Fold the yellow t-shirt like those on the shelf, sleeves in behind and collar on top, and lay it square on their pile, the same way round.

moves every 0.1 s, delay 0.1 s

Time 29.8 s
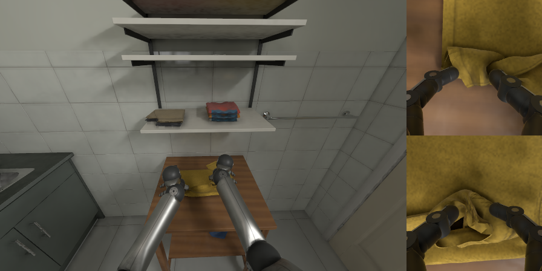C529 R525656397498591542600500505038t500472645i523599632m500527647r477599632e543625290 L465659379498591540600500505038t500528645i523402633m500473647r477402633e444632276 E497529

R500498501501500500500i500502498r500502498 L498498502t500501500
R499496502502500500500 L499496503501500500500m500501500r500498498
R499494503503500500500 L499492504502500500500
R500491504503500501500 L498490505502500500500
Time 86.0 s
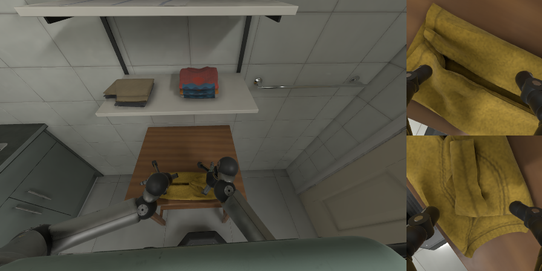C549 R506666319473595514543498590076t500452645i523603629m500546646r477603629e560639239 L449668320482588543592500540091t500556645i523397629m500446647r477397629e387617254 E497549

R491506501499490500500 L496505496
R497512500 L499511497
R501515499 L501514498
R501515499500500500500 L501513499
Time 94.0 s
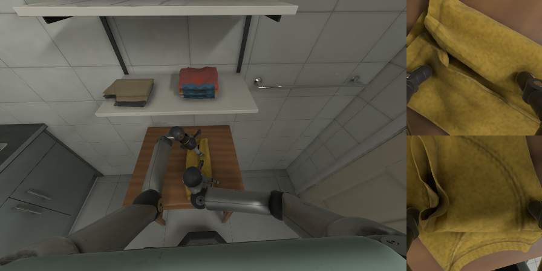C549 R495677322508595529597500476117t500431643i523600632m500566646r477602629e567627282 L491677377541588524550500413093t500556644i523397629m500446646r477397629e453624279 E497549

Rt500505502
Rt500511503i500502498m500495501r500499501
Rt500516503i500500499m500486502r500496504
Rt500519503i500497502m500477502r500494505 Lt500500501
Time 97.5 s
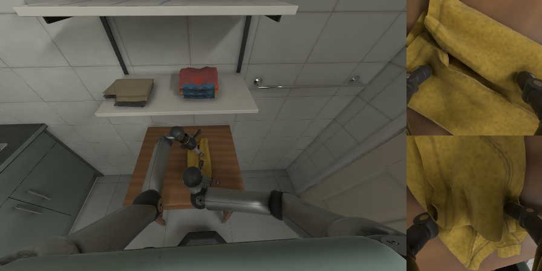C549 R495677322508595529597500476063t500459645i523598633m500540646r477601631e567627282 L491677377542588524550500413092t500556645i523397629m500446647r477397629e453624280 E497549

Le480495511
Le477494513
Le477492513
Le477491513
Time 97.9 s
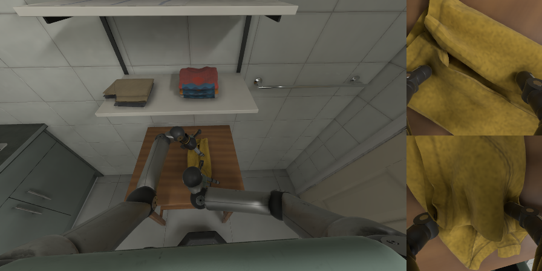C549 R495676322508595529597500476063t500459645i523598633m500540646r477601631e567627282 L491677377542588524550500413092t500556645i523397629m500446647r477397629e447622283 E497549

L500500500e477490513
Le478489513
Le479488513
Le479487513
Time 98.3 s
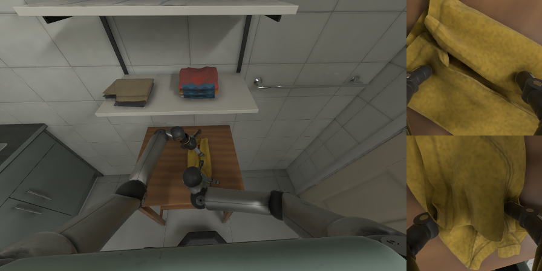C549 R495676322508595529597500476063t500459645i523598633m500540646r477601631e567627282 L491678377542588524550500414092t500556645i523397629m500446647r477397629e438619287 E497549

L500499500e480485513
Lt500501500e482485512
Lt500501500e483484512
R500499499i500504496 L500498499t500499500m500501500e481482514
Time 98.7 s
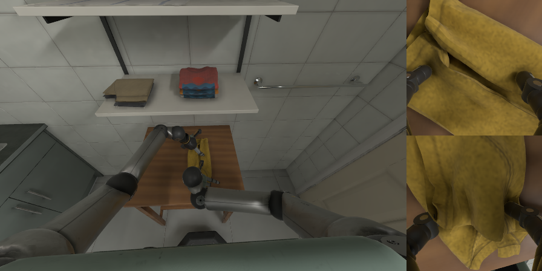C549 R495677322508595529597500476063t500459645i523598633m500540646r477601631e567627282 L491678377541588524550500414092t500556645i523397629m500446647r477397629e430615291 E497549

R499495499t500494501m500506501 L498495499t500495500m500505500e488487509
R497491498t500482501m500519501r500501499 L500490499t500491500m500508500e496493505
R496489498t500473500m500526500r500502498 L500486499t500489500m500511500
R497489498m500522499 L500485499t500491500m500505500
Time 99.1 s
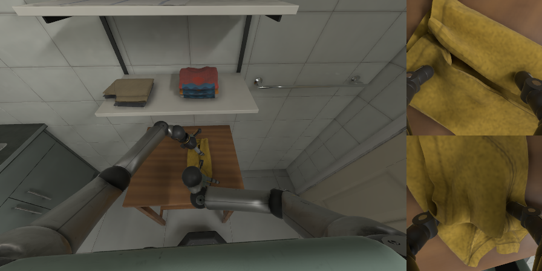C549 R495675322508595529597500476073t500454646i523598634m500546648r477601631e567626283 L491676377541588524550500414085t500553645i523397629m500449647r477397629e425610294 E497549

R499487499i500504496 L500486499t500493500m500505500
R500486499t500492498 L499487499t500501500m500508499r500501501e496494503
R501486499t500496499 L497490494501498500500t500489499i500503503m500528495r500505504e491499498
R501486499t500498499 L494493488500495500500t500503500i500501500m500501500r500499500
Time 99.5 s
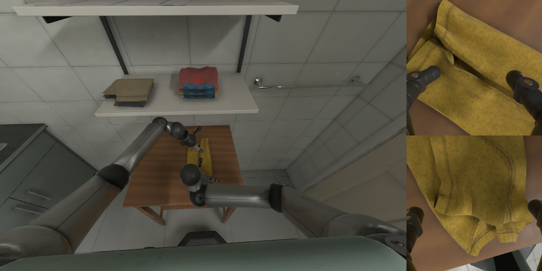C549 R493670321507595529597500476116t500433646i523597634m500567647r477602629e567623287 L491670377541588524550500414070t500545645i523397629m500457647r477397629e423608295 E497549

R501486498 L492495483500494500500t500500499m500495501r500499499
R502486499i500504497e503498502 L490493482500493500500t500497500m500493502
R506490500501497500500e508503494 L489494479500491499500t500497500i500498499m500496500
R510495501502492500500 L488493478500490500500t500499500m500497500
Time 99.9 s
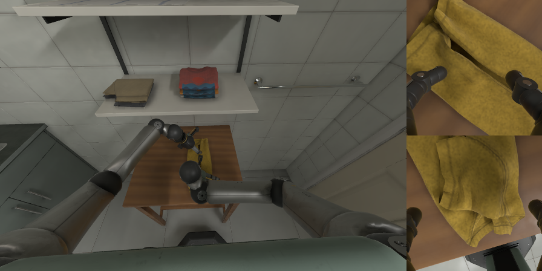C549 R494664321507595529597500476118t500432645i523597634m500567647r477603629e568621290 L487668371539588528558500418064t500544645i523399630m500462647r477398629e417612290 E497549

R514496501503489501500i500504496 L487493477500490500500
R517495502504487501500 L487492476500490500500
R518495502504486501500i500504497 L487493475499490500500
R519494502504485501500 L487492475500489500500
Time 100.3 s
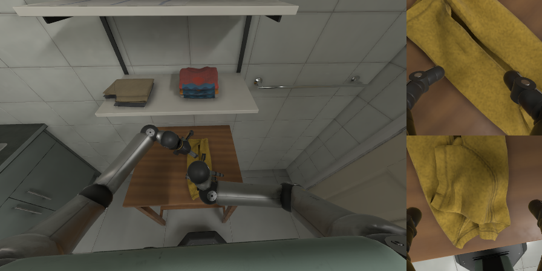C549 R499662322502594534600501491118t500431645i523599632m500567647r477603629e577622286 L481665361535588534570500428065t500542645i523397629m500460647r477398629e411617281 E497549

R519494502504484501500 L487493475500489500500
R519494502505484501500i500501499 L487492476500490500500
R519494502505484501500 L488493478499491500500e509516480
R518494502505485501500 L490496484500493500500e518520480
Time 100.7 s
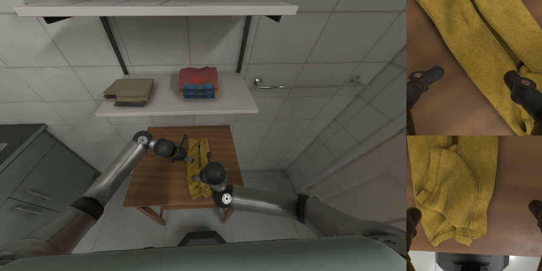C549 R507659324493592539599502514118t500431645i523603629m500567647r477603629e587625276 L476662351529587539580500440065t500542645i523397629m500459647r477398629e405620273 E497549

R512497501503491501500 L496500492e512512489
L499500498500499500500e504502498
hold
hold
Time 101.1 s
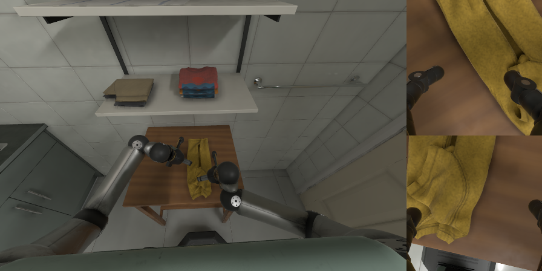C549 R512658325486590541596502529118t500431645i523602629m500567647r477603629e588629265 L473660348527587541584500446065t500542645i523397629m500459647r477398629e410626268 E497549

R500499499
hold
hold
R500499498
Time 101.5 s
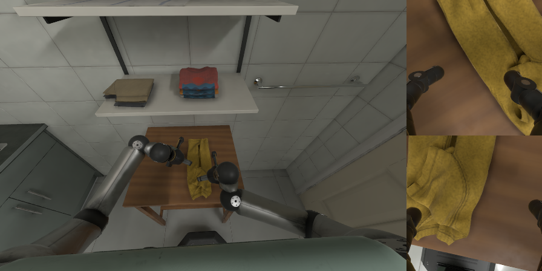C549 R512658325486590541596502528118t500431645i523602629m500567647r477603629e589629265 L473661347527587541584500446065t500542645i523397629m500459647r477398629e410626267 E497549

hold
hold
hold
Re499503492
R500499499e496508480
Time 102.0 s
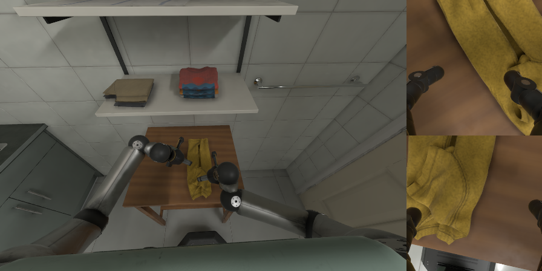C549 R512658325486590541596502528118t500431645i523602629m500567647r477603629e589629265 L473661347527587541584500446065t500542645i523397629m500459647r477398629e410626267 E497549

Re494511471
R501499499e493510471
R501498500501500500500e491511469
Re490510471
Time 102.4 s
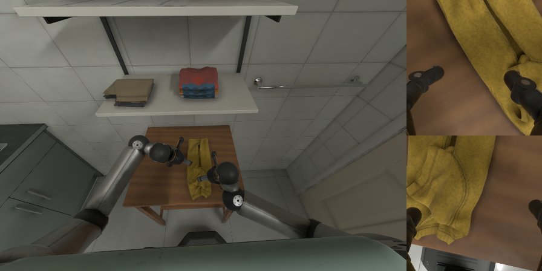C549 R512658325486590541596501528118t500431645i523602629m500567647r477603629e587632257 L473661347527587541584500446065t500542645i523397629m500459647r477398629e410626267 E497549

Re489508476
Re487507477
Re486506479
Re485505481
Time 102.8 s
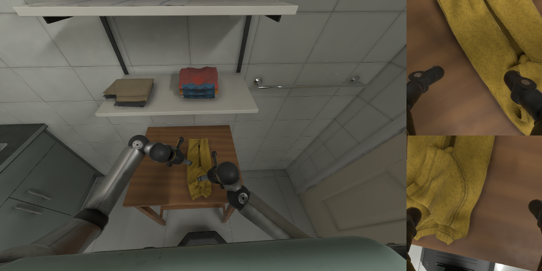C549 R512657325486590541596501529118t500431645i523602629m500567647r477603629e583635246 L473661347527587541584500446065t500542645i523397629m500459647r477398629e410625267 E497549

R501499500500501500500e483505482
Re481505483
R501499499501500499500e481504485
R500499499e480504487
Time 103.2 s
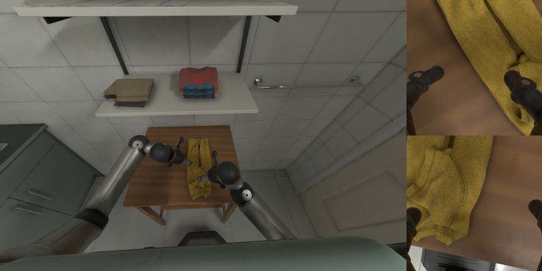C549 R512657325486590541596502528118t500431645i523602629m500567647r477603629e576637238 L473661347527587541584500446065t500542645i523397629m500459647r477398629e410626267 E497549

Re478503489
Re476503490
R501499500e475502491
Re474501493
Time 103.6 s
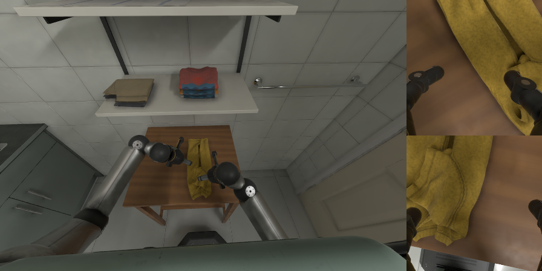C549 R512657325487590542596501528118t500431645i523602629m500567647r477603629e567639233 L473661347527587541584500446065t500542645i523397629m500459647r477398629e410626267 E497549

Re472501495
Re472500497
Rt500502500m500498500e474499498 L501499498t500498500m500502500
R500500499501498500500t500506500m500495500e484499499 L501499497501502501500t500494500m500506500e496498500
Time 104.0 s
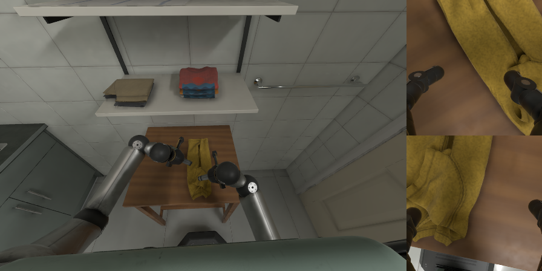C549 R512657325487590542596501528118t500431645i523602629m500567647r477603629e556639231 L473661347527587541584500446065t500542645i523397629m500459647r477398629e410626267 E497549

R500501499502495499500t500509500m500491500e495500499 L502500495502504501500t500491500m500509500e491497499
R500501498502493499500t500511500m500490500 L502500494502505501500t500489500m500511500e489496498
R500501497503492499500t500509500m500489500 L503501492502505501500t500488500m500512500e489497496
R499501497503491499500t500507500m500489500 L503500492503506501500t500488500m500512500
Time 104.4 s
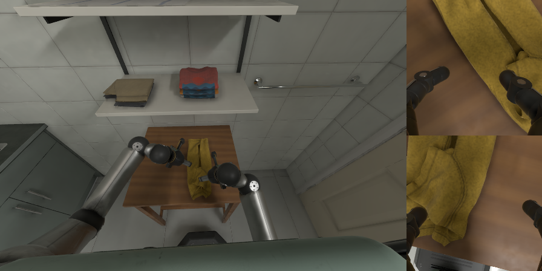C549 R512658325485589542594500534102t500439645i523602629m500559647r477603629e553639229 L473661346527587541581502442051t500535645i523397629m500467647r477398629e407624267 E497549

R500502498503491499500t500505500m500488500 L503501491503507501500t500488500m500512500
R499502498503491499500t500506500m500488500 L503500491503507501500t500488500m500511500
R499502497503490499500t500507500m500488500 L503501491503507501500t500495499m500507498r500501501
R500502497503489499500t500508500m500488500 L503501490503507501500t500486495i500503502m500521491r500504504
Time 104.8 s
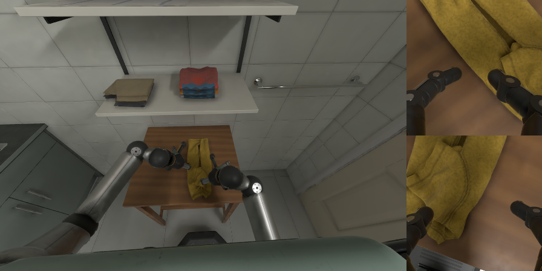C549 R512659324481588544588496547082t500446645i523602629m500546647r477603629e555639228 L475662343530586542575506434024t500523645i523397629m500480647r477398629e404624263 E497549

R500502497504489499500t500509500m500488500 L503501490503508502500t500498500i500500499m500502500r500499500
R499502497504488498500t500509500m500488500 L503501489503508502500t500498500i500500499m500502500r500499500
R499503498504488498500t500509500m500488500 L504502489504508502500t500490497i500503502m500511496r500501501
R499503497504488499500t500509500m500488500 L504502489504509501500t500502501i500498499m500495502r500499499
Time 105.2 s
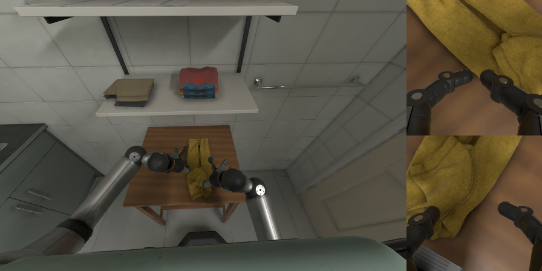C549 R511660323475586545579491561060t500454645i523602629m500532647r477603629e556638226 L476662339533585542567510426009t500516644i523399630m500489644r477398630e401625260 E497549

R499502497504488499500t500509500m500488500 L504502489503509501500t500498500i500499500m500502500r500500499
R498502497504487499500t500511500m500495500 L503501489504509502500t500505502i500498499m500489504r500499499
R499503497504487498500t500512500m500494500e498500503 L503501489504509502500r500498498
R499503497504487498500t500512500m500496500 L504502488504509501500m500494502
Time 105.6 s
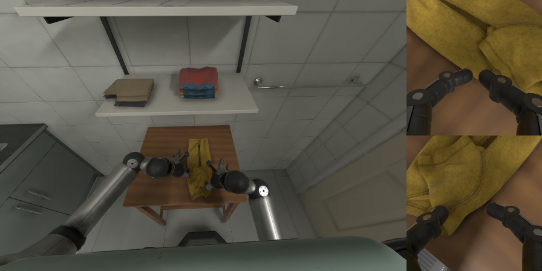C549 R510661322468584545566486574037t500464645i523602629m500519647r477603629e555638224 L477663334537583542556516419006t500514644i523398629m500491645r477400632e398625255 E497549

R500503497504487498500t500512500e515502508 L504502489504509502500
R499503497504487499500t500512500 L504502488504509502500t500501501
R499503497504488499500t500508497i500498502m500487495r500498502e527501511 L504501489504509501500
R499503497504488498500t500501500i500500499m500499500r500500501e535499513 L504502488503509501500
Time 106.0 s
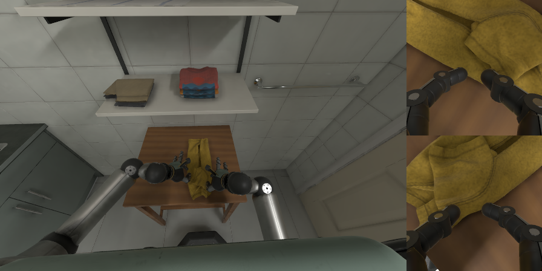C549 R509662321462582543550479584021t500477645i523602629m500516647r477603629e560638227 L479664330540582541544522413014t500517644i523398629m500485646r477399631e395624251 E497549

R499504497504487498500t500502500m500502500e536497514 L504501489503508502500
R499503497504487499500t500504499i500500499m500498499e532496513 L504501489504508502500
R499503497504488499500t500513495i500499501m500483492r500497503 L503502489504509502500
R499502497504488499500t500502500i500504497m500502501r500501499 L503502489503509502500
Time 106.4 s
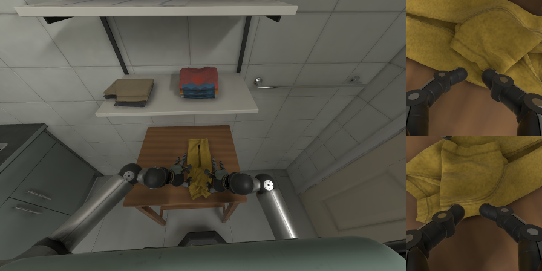C549 R509664320457581540533473590014t500481645i523599632m500513646r477602630e574638232 L481665325544581540532528410014t500517645i523398629m500485646r477399631e393624247 E497549

R498502497503489499500 L503501490503508501500
R499502498503489499500e518495511 L503501490503507501500
R500502498503489499500i500503497e524493513 L503501491503507501500
R500502498503490499500 L503501491503507501500
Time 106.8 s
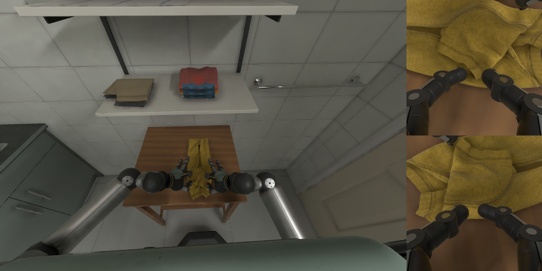C549 R508665319451579536517467593011t500484644i523600631m500513646r477602630e580636235 L482666321547580538520533408014t500517645i523398629m500485646r477399631e391623245 E497549

R499502497503491499500 L503501492503506501500
R499501497503492499500i500503497m500501500 L502501492503506501500
R500501498503493499500 L502501492502506501500
R500501498502493499500 L502501493502505501500
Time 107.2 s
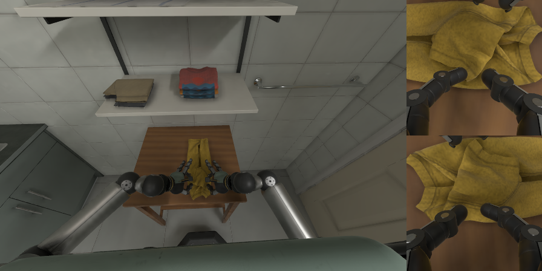C549 R507666319448579533503463593013t500483644i523600632m500515647r477602629e585635238 L483667317549579537511537408014t500517645i523398629m500485646r477399631e389622243 E497549

R499501498501494499500 L502500495502504501500
hold
R500500499501499500500
hold
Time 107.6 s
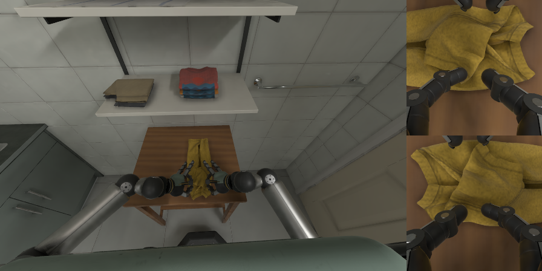C549 R507667318447579531495461592014t500483644i523600631m500515647r477603629e586635239 L484667315550579536505539408014t500517645i523398629m500485646r477399631e389622242 E497549

hold
R501505499 L500506499
R501512499 L500513499
R501515498 L499515498
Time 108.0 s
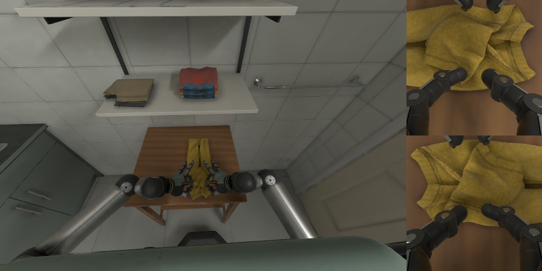C549 R507668318446579531495460592014t500483644i523600631m500515647r477603629e586635238 L484668315550579536505539408014t500517645i523398629m500485646r477399631e389622241 E497549

R500514497 L499514498
R500511498500500500500 L500511499
R500508499 L500508500
R500506499 L500506499
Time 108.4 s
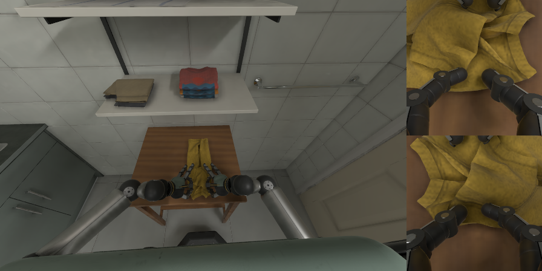C549 R507674318447579531495460592014t500483644i523600631m500515647r477603629e586635234 L483674315550579536505539408014t500517645i523398629m500485646r477399631e390623239 E497549

R500506499 L500506499
hold
Rt500498501 L500502499
hold
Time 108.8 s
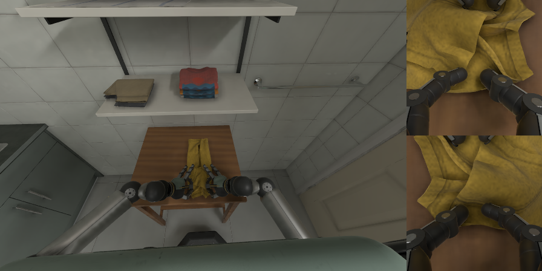C549 R507676318446578531495460592012t500485644i523600631m500515647r477603629e586635233 L483677315551578536505539408012t500515644i523398629m500485646r477399631e390623238 E497549

Rt500497502 Lt500503501
Rt500496502
R503501500 L498501500t500504501
R505501500t500495502 L495501499
R507502500t500495502 L493501499t500505501
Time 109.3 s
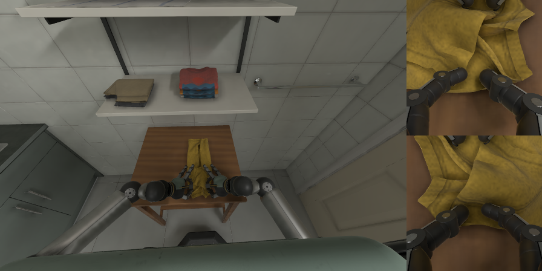C549 R508676318446578531495460592012t500485644i523600631m500515647r477603629e586635234 L483677315551578536505539408012t500515644i523398629m500485646r477399631e390623238 E497549

R507502499 L493501499t500505502
R507502499t500494502 L493501499
R507502499t500494503 L494501498t500506502
R507502499 L493501498
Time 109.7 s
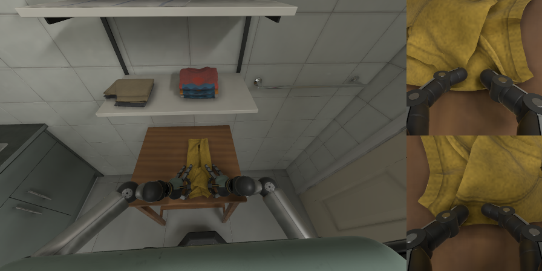C549 R510676318446578531495460592012t500485644i523600631m500515647r477603629e587634233 L480677315551578536505539408013t500515644i523398629m500485646r477399631e388622237 E497549

R507502499t500493503 L493501499t500506502
hold
R503502499
Rt500493502
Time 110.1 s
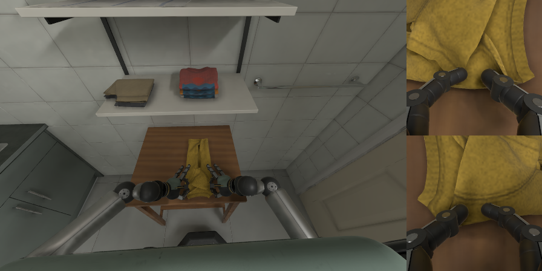C549 R512675318446578531495460592013t500484645i523600631m500515647r477603629e589634233 L478676315551578536505539408014t500517645i523398629m500485646r477399631e386620236 E497549

hold
R502502499t500492502
R502497499 L499497499
R502492499 L499492498t500506502
R501489499t500494501 L500488499
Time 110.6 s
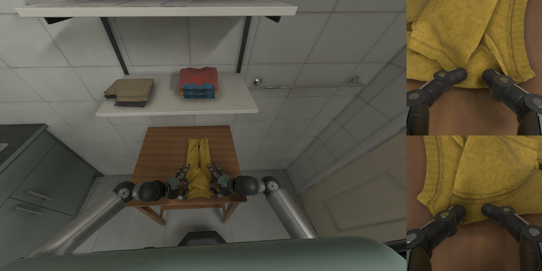C549 R512674318446578531495461592017t500481646i523600631m500515647r477603629e589633233 L478675315550579536505539408016t500519645i523398629m500485646r477399631e386620236 E497549

R501488499t500498500 L501486499t500501500
R501491499t500504499 L500491499t500497499
Rt500505498 Lt500496499
Rt500505498 Lt500496499
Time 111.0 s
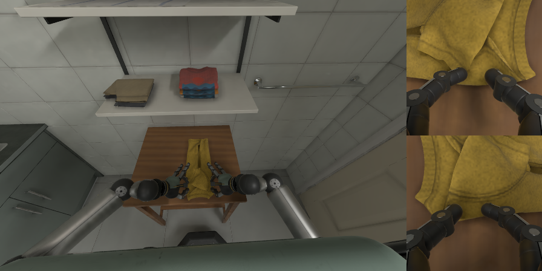C549 R512670318446579531495460592019t500479646i523600631m500515647r477603629e590633235 L478671315550579536505539408018t500520646i523398629m500485646r477399631e385619238 E497549

hold
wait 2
R499500500t500501500
hold
hold
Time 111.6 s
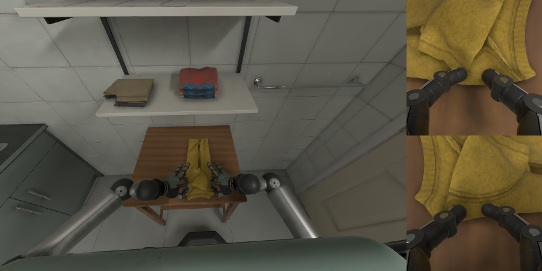C549 R512671318446579531495461592015t500483645i523600631m500515647r477603629e590633235 L478672315550579536505539408015t500517645i523398629m500485646r477399631e385619238 E497549

hold
R496492512t500496500m500504500e500500523 L503491514499500500500t500503500m500496500
R492485526499500500500t500493500m500507500e506496547 L505483529t500507500m500493500
R491482533t500490500m500511500e511490559 L505480537499500500500t500510500m500490500
R492484532498500500500t500490500m500510500e511485556 L504482535498500500500t500510500m500490500
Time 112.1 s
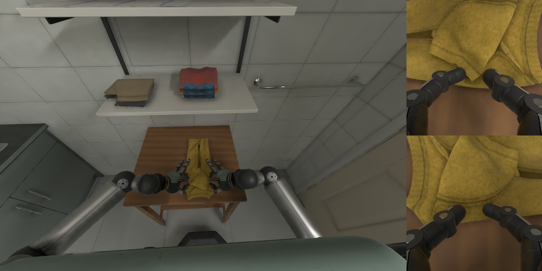C549 R510667324446579531495461592020t500480645i523600631m500518647r477603629e591633246 L479668321550579536505538408019t500519645i523398629m500482646r477399631e387620245 E497549

R494489527498500500500e508485547 L503487529498500500500
R497496524498500500500e506485539 L501495525498500500500
R498500526497500500500e502486536 L499500527497500500500
R499500532496499500500e498483539 L498500533496500500500
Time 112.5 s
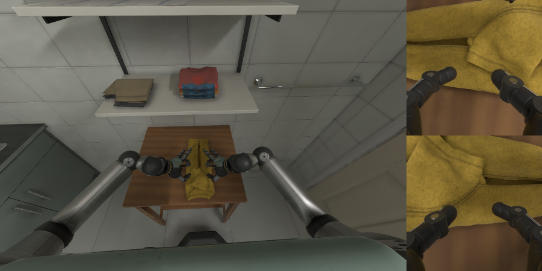C549 R507663336447580528495464593038t500471645i523600631m500527647r477603629e595626265 L480663334550580533505535407038t500528645i523398629m500473647r477399631e392619258 E497549

R498500537495499500500e494481541 L498500538495500500500
R498501540495500500500e487483539 L498501540495500500500
R497501540496500500500e484483538 L498501540495500500500
R497500538496500499500e486479538 L498500538496500500500
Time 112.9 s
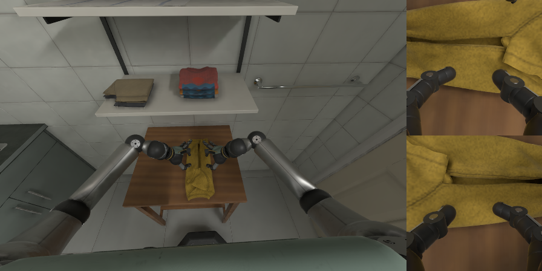C549 R507664352447582522495471596039t500471645i523600631m500528647r477603629e592619282 L479664350551582527505529404039t500529645i523398629m500472647r477399631e399617272 E497549

R498499538496500499500e483478537 L498499538496500500500
R499500535496500499500e480480531 L498500535496500500500
R499500529497500500500 L499500530497500500500
R499499523497500500500 L499500523498500500500
